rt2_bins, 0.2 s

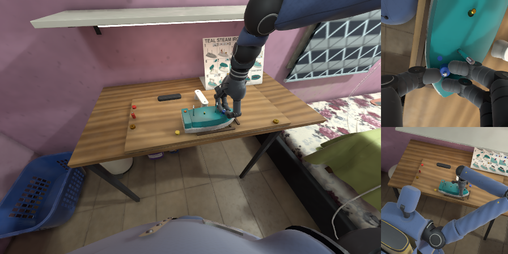R 581 -138 88, 6 4 -100, 90 43 7, 4, tips 0 -16 159, 15 15 161, -15 6 158. Base. Head 3 48. Camera 133 -1 478, 67 3 -74, 5 -100 0

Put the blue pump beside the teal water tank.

0 128 128 128 128 128 128 255 128 127 128 128 130 129 128 128 128 128 128 128 128 128
